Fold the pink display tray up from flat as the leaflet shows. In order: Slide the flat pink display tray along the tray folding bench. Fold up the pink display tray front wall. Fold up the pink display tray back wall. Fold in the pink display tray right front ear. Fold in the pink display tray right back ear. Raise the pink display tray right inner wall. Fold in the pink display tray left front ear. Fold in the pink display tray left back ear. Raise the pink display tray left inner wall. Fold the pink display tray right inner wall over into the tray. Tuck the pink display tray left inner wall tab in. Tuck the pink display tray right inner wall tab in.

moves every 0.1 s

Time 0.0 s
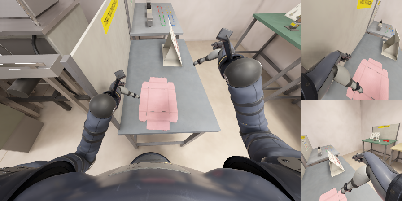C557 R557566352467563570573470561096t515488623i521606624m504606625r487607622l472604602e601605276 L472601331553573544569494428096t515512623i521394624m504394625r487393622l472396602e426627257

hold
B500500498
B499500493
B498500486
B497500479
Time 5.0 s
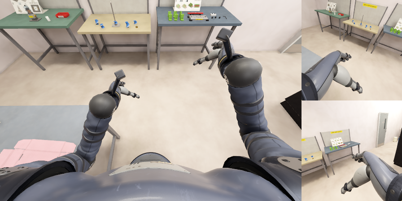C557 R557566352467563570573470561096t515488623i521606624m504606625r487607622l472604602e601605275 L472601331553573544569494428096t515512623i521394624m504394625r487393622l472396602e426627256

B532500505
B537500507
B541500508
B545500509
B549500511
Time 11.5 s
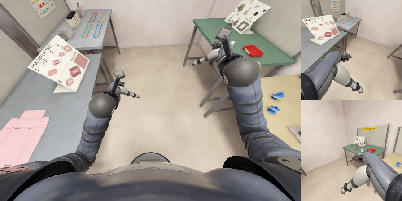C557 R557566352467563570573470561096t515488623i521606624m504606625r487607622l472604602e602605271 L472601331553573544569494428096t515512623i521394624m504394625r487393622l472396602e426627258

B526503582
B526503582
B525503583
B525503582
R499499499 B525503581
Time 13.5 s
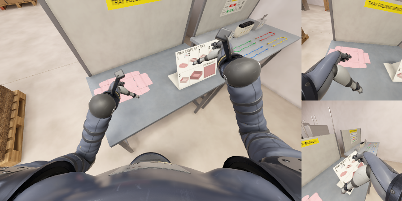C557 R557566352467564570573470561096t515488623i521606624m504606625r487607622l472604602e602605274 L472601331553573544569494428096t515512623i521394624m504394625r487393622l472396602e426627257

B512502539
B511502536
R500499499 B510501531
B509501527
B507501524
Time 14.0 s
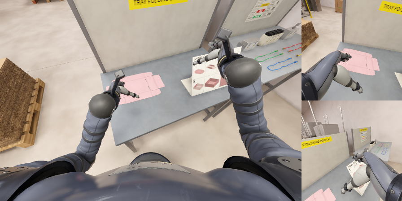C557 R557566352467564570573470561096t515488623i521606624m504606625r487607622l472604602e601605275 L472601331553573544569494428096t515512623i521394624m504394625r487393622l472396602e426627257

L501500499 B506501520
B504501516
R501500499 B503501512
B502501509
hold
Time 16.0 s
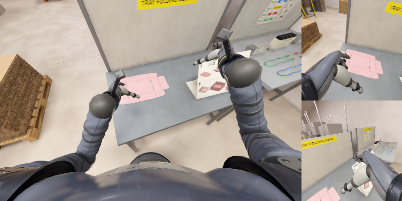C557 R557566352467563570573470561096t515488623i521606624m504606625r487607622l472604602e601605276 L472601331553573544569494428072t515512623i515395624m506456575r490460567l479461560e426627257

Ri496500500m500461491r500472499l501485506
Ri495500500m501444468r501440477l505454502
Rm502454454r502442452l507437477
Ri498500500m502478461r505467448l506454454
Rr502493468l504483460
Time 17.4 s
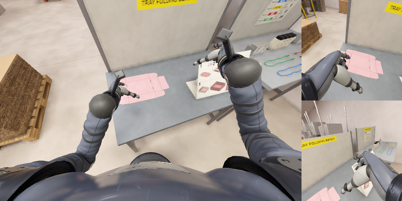C557 R557566352467563570573470561072t515488623i515606624m506544574r490540566l479539560e601605276 L472601331553573544569494428072t515512623i515395624m506456575r490460566l479461560e426627257

R486520522499488491500t500508502i500492502m500500498r500500498l500500499 L484507532503512508500t500498501i500502501
R483523526499486490500t500506502i500495502m500500499r500500499 L480508536504514510500
R483523526500486490500t500501501i500501500m500500501r500501500l500501500 L480509533504514510500t500498501i500502501
R484523524500486490500m500500501r500500501l500500501 L483509528504514510500
R484523523499486490500t500499500i500503499 L485508523505514510500t500497501i500503501e469485503
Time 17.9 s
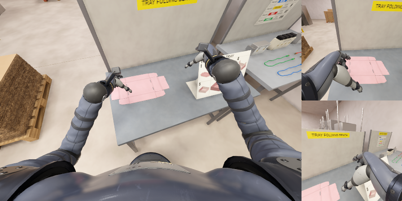C557 R549579364463571560550460577065t515492624i515601625m506544574r490540566l479539560e603604274 L463606347549579536548510413068t515510624i515397625m506456575r490460566l479461560e410621260

R484522523499486490500t500505501i500495501m500500499r500500499l500500499 L486508518505514510500t500492502i500506502m500500499e469484500
R484523523500486490500t500502500i500499500m500499500r499500500l500500499 L486509515504514509500t500497500i500502500
R484523523500486490500t500505501i500494501m500500499 L487509513504514509500t500492502i500508502r500500499l500500499
R484523523499486490500t500500499i499500500m500500501r500500501l500500501 L488508512504514510500t500501499i500500499r499500500l501500500
R484522523500486491500t500503501i500494501m500501500r501500500l501500500 L488508514504514510500t500494501i500507501r500500499l500500499
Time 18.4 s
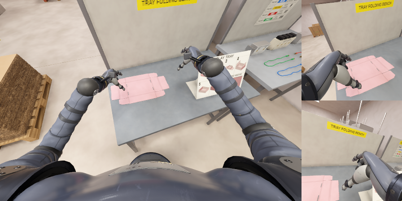C557 R540592377464579549519455587058t515496625i515596626m506543574r490540566l478539559e603601279 L456611356543585530520523405057t515502626i515404627m506456574r490460566l479461559e395612261

R484523523500486491500t500512502i500486502m500500497r500501498l501500498 L487509516504514509500t500502499i500498499m500500501r500500501l500500501
R484523524499486490500t499500500i500501500m500500501r500501500l501500500 L486509519504514509500t500501499i500496498
R483522524499486490500t500507501i500493501m500500499r500500499l500500499 L485509521504514510500t500501499i500493498
R483522524500486490500t500493498i500507498m500500502r500500501l500500501 L485508523505513510500i500495498
R483523524500486490500t500499500i500501500m500500501 L485508523504513509500t500498500i500495498
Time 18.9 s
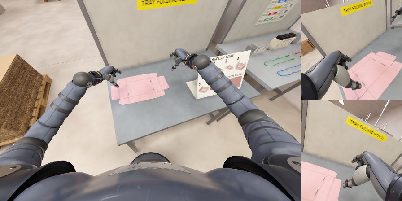C557 R531605390467586539487456589049t515502626i515589627m506544573r490540565l479539559e599596289 L448616367533590527489532406055t515502625i515408627m506456575r490460566l478461560e387603266

R483523524499486490500t501513500i501488500m500500498r500500498l500500499 L485508522504514509500i500495498
R483523524499486490500t500500499i500501499m500500501r500500501l500500501 L485508522504514509500t500495500i500496499m500500499r500500499l501500499
R482522524500486490500t500496498m500500501l500500501 L485509522504514510500t500481500i500512501m500500497r500500497l501500498
R483522524500486490500t499494498i499508498 L486509522505514510500t500498500i500498498m500501500r500500499l501500500
R483522524500486490500t500506500i500493500m500500499r500500499l500500499 L486509522505514510500t500498500i500495499
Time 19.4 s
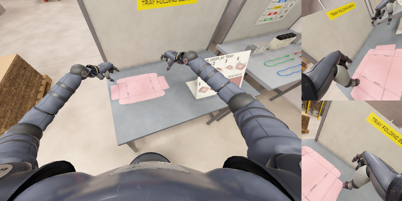C557 R523617402475592530459462583051t515501625i515592626m506544574r490540566l479539560e588587302 L440621378525594525461533414040t515490625i515415628m506456573r490460565l479461559e384594275

R484521522500487491500t501522500i501477500m500500497r500500497l501500497 L487508520504513509500t500489499i500505500m500500499r500500499l500500499
R490512513500492495500t500505500i500496500m500500499r500500499l501500500 L492504511502508506500t500505499i500497498m500499500r500500501l500500501
R497503504500498498500t500492499i500509499m500500501r500500501l500500501 L498501503501502502500i500496498
Li500493498l500500501
Lt500498500i500502500
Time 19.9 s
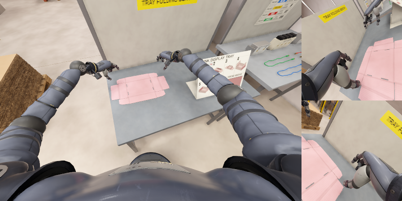C557 R518624409480595526443468576047t515504624i515589626m506544574r490540566l479539559e578584308 L436624385519594527446533423051t515497624i515406626m506456574r490460566l479461560e387592280

Lt500501500i500502500
hold
R500501501 L498501501
R500501500 L499501500
hold
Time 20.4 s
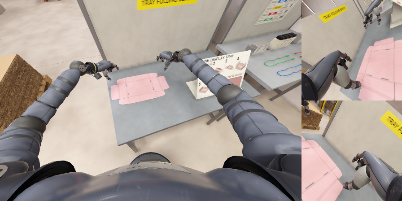C557 R518624409480595526443467576051t515501624i515591625m506544574r490540566l478539559e578584308 L435624385519594527446533422050t515497624i515409626m506456574r490460566l479461560e387592280

hold
L500500500
hold
R500501500 L500502500
R500506500e501504501 L500506500e500506500
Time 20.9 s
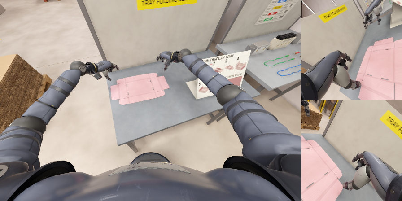C557 R518624409480595526443467576051t515501624i515591625m506544574r490540566l478539559e578584308 L435624385519594527446533422050t515497624i515408626m506456574r490460566l479461560e387592280

R500512500e501511501 L500512500e500513500
R501518500e501517500 L500518500e500518500
R500523500e499520500 L500523500e500520500
R500525500e498522500 L500525500e501521500
R500521500e499521500 L500522500e501521500
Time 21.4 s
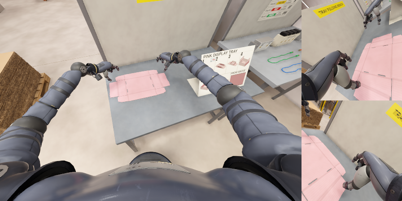C557 R518626409481595526443468576051t515501624i515591625m506544574r490540566l478539559e578583308 L435626385519594527446533422050t515497624i515408626m506456574r490460566l479461560e387592279

R500519500e500520500 L500519500e500520500
R500519500e500520500 L500519499e499520500
R500519500e500520500 L500519499e499520500
R500519500e500520500 L500520500e500520500
R500519500e500519500 L500519500e500520501
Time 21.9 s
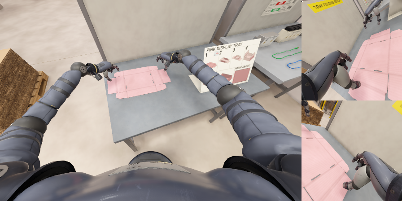C557 R518625409480595526443467576051t515501624i515591625m506544574r490540566l478539559e578583308 L435626385519594527446533422050t515497624i515408626m506456574r490460566l479461560e387592279

R500520500e500520500 L500520500e500520500
R500520500e500520500 L500520500e500520500
R500520499e500520500 L500520500e500520500
R500519499e501519500 L500518500e500519500
R500517500e501518500 L500517500e500519500
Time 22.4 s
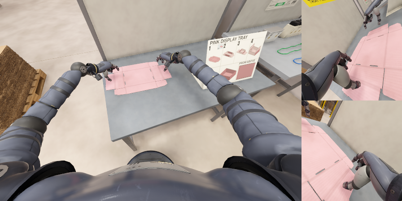C557 R518626409480595526443467576051t515501624i515591625m506544574r490540566l478539559e578583308 L435626385519594527446533422050t515497624i515408626m506456574r490460566l479461560e387592279

R500513500e501517501 L500513500e499517501
R500507500e501511501 L500507500e499511501
hold
hold
hold
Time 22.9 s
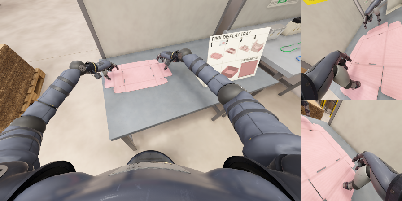C557 R518624409481595526443467576051t515501624i515591625m506544574r490540566l478539559e578583309 L435624385519594527446533422050t515497624i515408626m506456574r490460566l479461560e386592280

hold
hold
R500511500 L501511500
R501521501 L502520500
R501522501 L501521501
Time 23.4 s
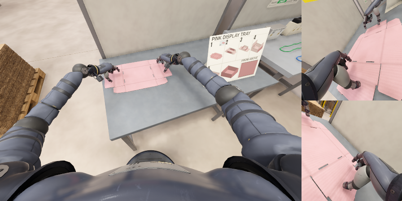C557 R518630410481595526443468576051t515501624i515591625m506544574r490540566l478539559e577585308 L436629385519595527446533422050t515497624i515408626m506456574r490460566l479461560e388594280

R501516501 L500516501
R501512500t500501500 L501511500
hold
Lt500503501
R500511502500499500500t501499501
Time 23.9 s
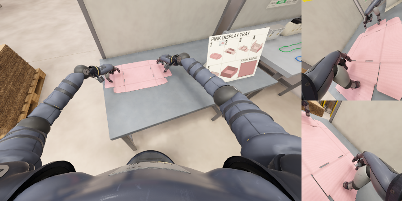C557 R518630410481595526443468576050t515502624i515591625m506544574r490540566l478539559e575586310 L436630386518595527446533422049t515497625i515408626m506456574r490460566l479461560e389595281

hold
L500511501500501500500t501503500
hold
Lt501504499
hold
R501512499t500498500 L501511501t501505499
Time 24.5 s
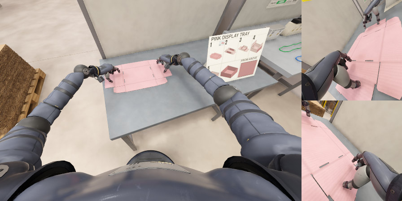C557 R518630411481595525443468575050t515503625i515591625m506544574r490540566l478539559e575586310 L436630386518595527445532423049t515496625i515408626m506456574r490460566l479461560e389595281

R502512495 L502511499
R503511492 L503511497t500505500
R504511489t501494499 L503511494t501506500
R505510485t502490499 L504511492
R506510483t503487499 L505511490t505508500
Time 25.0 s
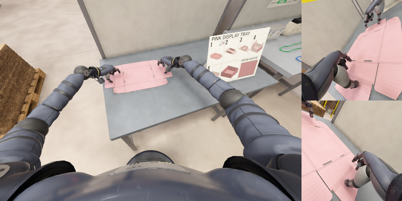C557 R520630404481594526443467575041t513511625i515591625m506544574r490540566l478539559e581588306 L437630383518595527445532423047t510494624i515408626m506456574r490460566l479461560e388595279

R507509483t504485499 L505511489t507510500
R507510484t504483499 L505511489
R506510484t504482498 L505511490t510512499
R506510483t503482498 L505511490t510513499
R507511483t503482497 L506511489t511513498
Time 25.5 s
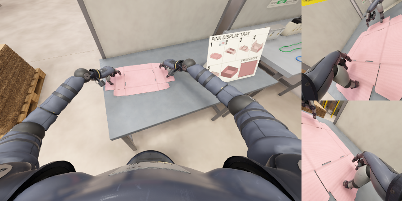C557 R523630397480594527443467575047t516506625i515591625m506544574r490540566l478539559e590590300 L439630379518595527445533423048t511495625i515408626m506456574r490460566l479461560e386596276

R506511483t502483497 L506511489t511513498
R506511483t503483497e515503488 L505512490t511512498
R507511483t502485498 L505512490
R507511483 L506512490
R506512483t502488498 L506511489t509511499
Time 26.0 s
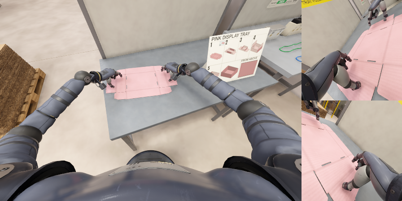C557 R526630388480594526443467575052t516500624i515591625m506544574r490540566l478539559e597591295 L441630374518595527445532423051t516499624i515408626m506456574r490460566l479461560e384596273

R507512484t503490497 L505512489t508510499
R507512483t502491497 L506512490
R506512483t503491498 L506512490t506509498
R505511483t502493498 L506512489
R506510483t504491498 L505512489t506508499
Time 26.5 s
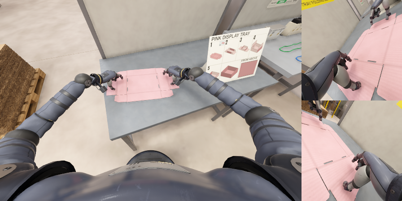C557 R529630379481595526443467575048t516504622i515591625m506544574r490540566l478539559e603592289 L443630369518595527445532423052t516499624i515408626m506456574r490460566l479461560e382597270

R506510483t503489498 L506512490t507507499
R505509484 L506512490t506506499
R505509483t502488499 L506512489t506506499
R505509483t502488499 L506511489t506505499
R506509483t502487499 L506511490t506505499
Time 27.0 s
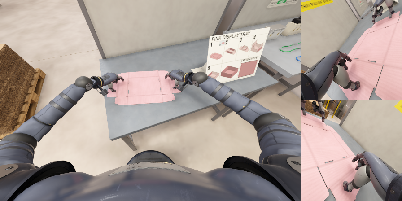C557 R531630371480594526443467575049t517503622i515591625m506544574r490540566l478539559e609592282 L446630364518595527445532423049t514497623i515408626m506456574r490460566l479461560e381597267

R506509483 L507511490t506505499
R506509483 L507510490
R506510483 L506510490t505505500
R506510483 L506509490t505506500
R506510483 L506509490
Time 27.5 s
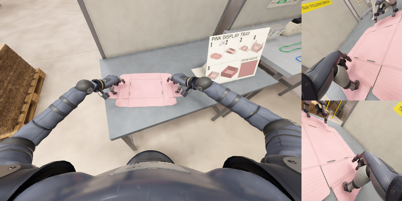C557 R534630362480595526443467575050t517502622i515591625m506544574r490540566l478539559e614591276 L448631359518595527445532423047t514494622i515408626m506456574r490460566l479461560e381598264

R506510483 L506509490t505507500
R506510483 L506509490
R506510483 L506509490t506508500
R505510483 L506509490
R505510483 L506509490t505508500
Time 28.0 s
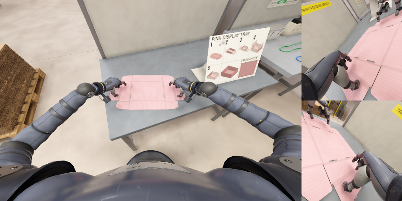C557 R537630354481595526442467575050t516502622i515591625m506544574r490540566l478539559e618590270 L451631355518595527445533423046t514494622i515408626m506456574r490460566l479461560e380599261

R506510483 L506509490
R506510484t502488498 L506509490t505508500
R504510489
hold
Lt505509500
hold
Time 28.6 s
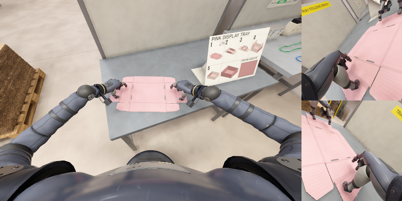C557 R538631349481595526442468575050t517502622i515591625m506544574r490540566l478539559e621589265 L452631352518595527445532423046t515493622i515408626m506456574r490460566l479461560e380600259

hold
hold
hold
hold
Lt505510500
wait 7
Lt505511500
Lt504511499
hold
hold
Lt503511500
Lt503511500
Lt504511500
Lt505511499
Lt505512499
L501509498
Lt504512499
Lt505513499
hold
Lt505514499
hold
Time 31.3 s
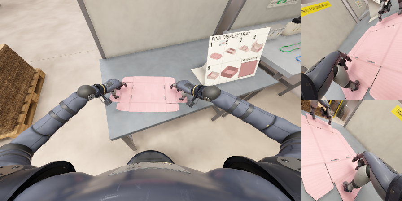C557 R538631349481595526442468575050t517502622i515591625m506544574r490540566l478539559e621588265 L453631352518595527445533423048t514495622i515408626m506456574r490460566l479461560e380600259

hold
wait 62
R501490499 L501489498
R499474497500501500500t500491499i499498499 L504472498500502500500i500499500
R490476492501504500500t498504501i500498499 L513473501501508502500t499500501
R482491484500508500500t497512501i500497496e492513501 L522489501500514504500t497492503
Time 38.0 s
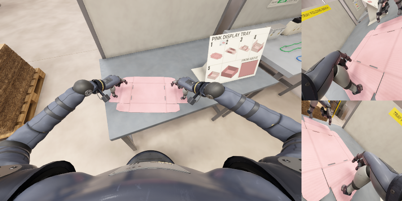C557 R536623346482595526444468577057t517494621i515589625m506544574r490540566l478539559e621587265 L455623351518595526440531426060t518507621i515408626m506456574r490460566l479461560e380597262

R478499482499509500500t498515499i500497501e487521501 L526497502500516505500t497492503
R478501483499509500500t499519497i500491502m500500498r500500498l501500499e482525501 L526499503501516505500
R478501482499510500500t500505495i500497494m500500501r500500501l501500500e479526501 L526499502500516505500
R478501481498510499500t501507501i501491496m500500499r500500499l500500499 L525499501500517505500
R478501481498509499500t500494502i500505496m500500501r500500501l500500501 L523499502500517505500i500499500
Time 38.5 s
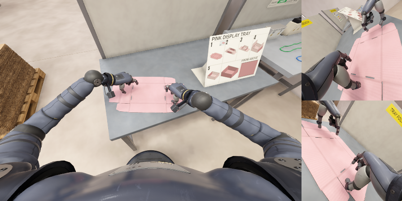C557 R526623337486595527458470586035t515512618i515581621m506544574r490540566l479539559e612601266 L468622352516596521420525446052t516499624i515408626m506456574r490460566l479461560e386596276

R478501482499509499500t500499495i500501492 L522499502500516505500t500501500
R478502482498509499500t499499492 L522499502500516506500
R478502482498509499500t500502492i500498493 L521500502500516506500
R478501482498509499500t500504493i500496494 L519500502500515507500
R478502482497509499500t501505493i501495495 L517499503499515507500
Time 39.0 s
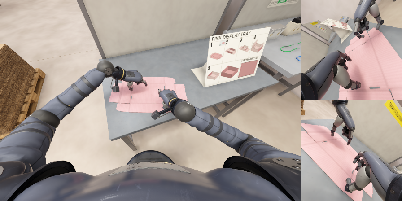C557 R513624326492596525475474593034t516513611i515580611m506544574r490540566l479539560e594614268 L481622353510598516404513477053t516500624i515407626m506456574r490460566l479461560e396594289

R479507484496509498500 L514499503499515507500
R483511487494508498500t500503499i501497498l500500499 L510502503499515508500
R490518494494504498500t500501499i500499500l501500500 L506512503500512509500
R497522500495501498500l501500500e499502498 L503521503500508509500
R500515502l500500501 L501515502500504505500
